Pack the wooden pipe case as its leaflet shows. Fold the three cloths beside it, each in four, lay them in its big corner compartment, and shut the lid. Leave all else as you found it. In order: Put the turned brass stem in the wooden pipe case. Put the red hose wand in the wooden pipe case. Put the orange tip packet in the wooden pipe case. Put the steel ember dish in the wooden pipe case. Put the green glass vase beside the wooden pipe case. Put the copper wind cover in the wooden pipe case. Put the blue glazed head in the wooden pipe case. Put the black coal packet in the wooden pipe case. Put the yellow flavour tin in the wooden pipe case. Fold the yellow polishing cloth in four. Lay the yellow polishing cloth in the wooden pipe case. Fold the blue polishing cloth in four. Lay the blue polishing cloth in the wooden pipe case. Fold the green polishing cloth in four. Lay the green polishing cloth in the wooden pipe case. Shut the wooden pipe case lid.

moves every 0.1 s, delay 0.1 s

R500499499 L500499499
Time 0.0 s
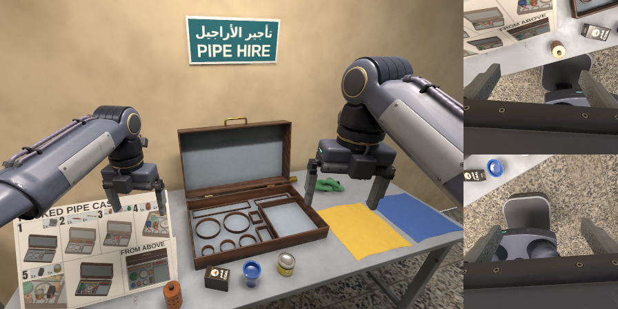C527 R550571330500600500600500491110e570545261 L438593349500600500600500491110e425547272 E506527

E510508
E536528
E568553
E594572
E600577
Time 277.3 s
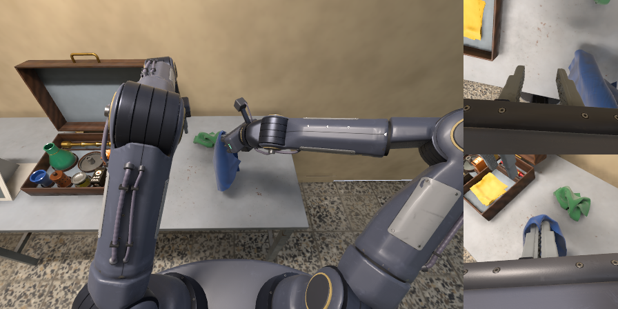C552 R489625363445564553569500572002e589562302 L449634376500600500598500519044e467552303 E500552

hold
hold
hold
hold
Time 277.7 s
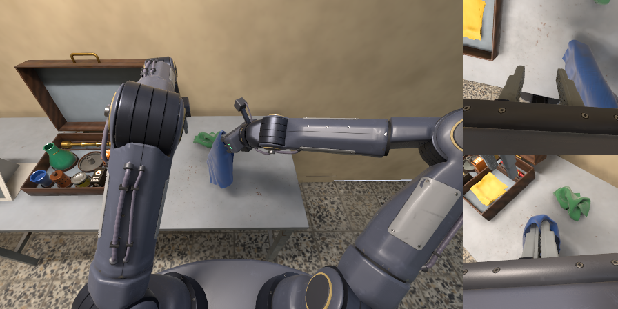C552 R489625363445564553569500572002e589562302 L449634376500600500598500519044e467552303 E500552

hold
hold
hold
hold
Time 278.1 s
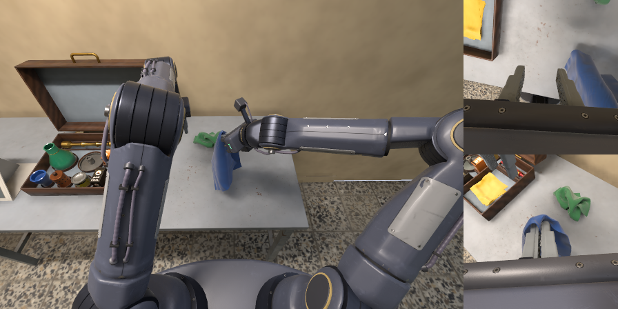C552 R489625363445564553569500572002e589562302 L449634376500600500598500519044e467552303 E500552

hold
hold
hold
hold
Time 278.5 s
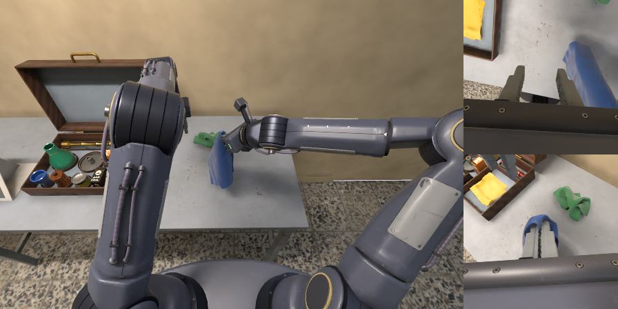C552 R489625363445564553569500572002e589562302 L449634376500600500598500519044e467552303 E500552

hold
hold
hold
hold
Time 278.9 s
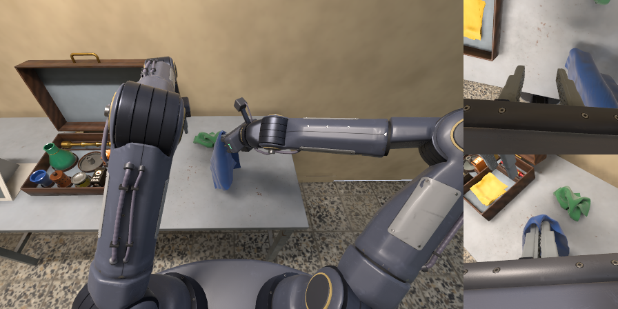C552 R489625363445564553569500572002e589562302 L449634376500600500598500519044e467552303 E500552

hold
hold
hold
hold
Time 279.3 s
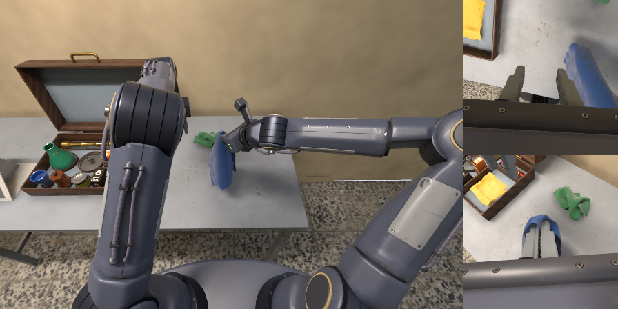C552 R489625363445564553569500572002e589562302 L449634376500600500598500519044e467552303 E500552

hold
hold
hold
hold
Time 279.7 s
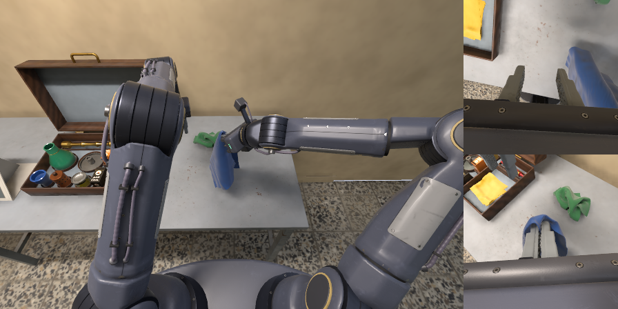C552 R489625363445564553569500572002e589562302 L449634376500600500598500519044e467552303 E500552

hold
hold
hold
hold
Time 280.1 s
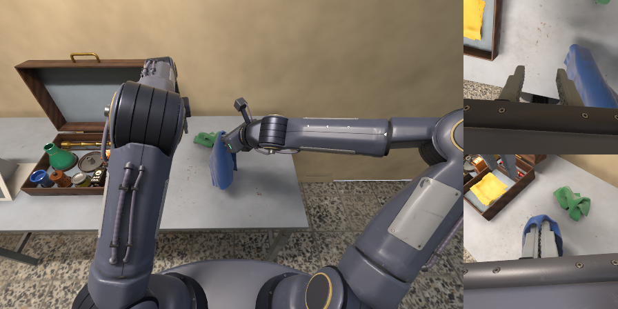C552 R489625363445564553569500572002e589562302 L449634376500600500598500519044e467552303 E500552

hold
hold
hold
hold
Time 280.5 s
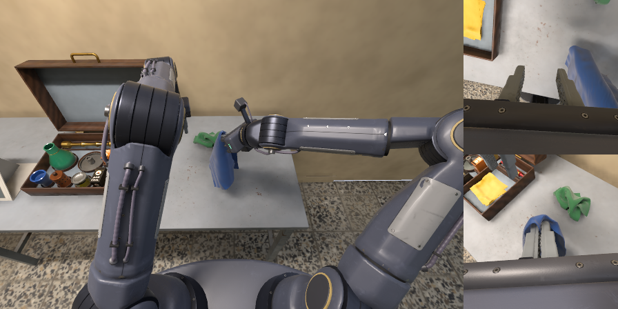C552 R489625363445564553569500572002e589562302 L449634376500600500598500519044e467552303 E500552

hold
hold
hold
hold
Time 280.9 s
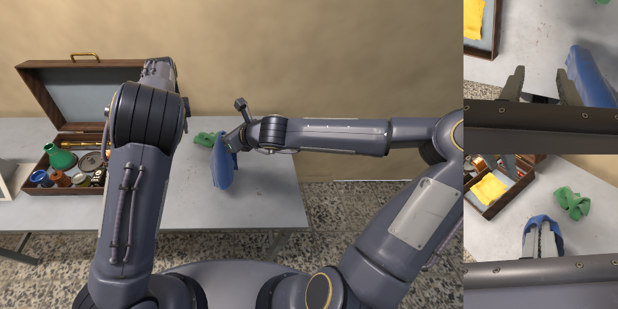C552 R489625363445564553569500572002e589562302 L449634376500600500598500519044e467552303 E500552

hold
hold
hold
hold
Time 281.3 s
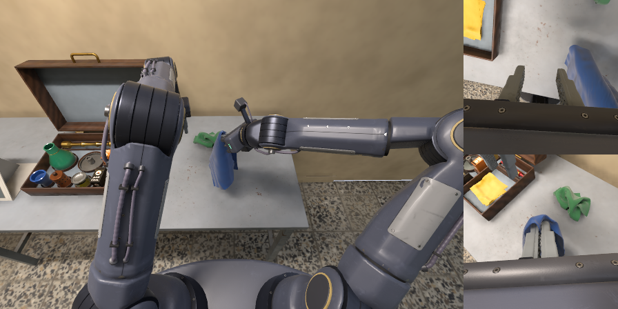C552 R489625363445564553569500572002e589562302 L449634376500600500598500519044e467552303 E500552

hold
hold
L496499496502503500500
L491499494504506500500
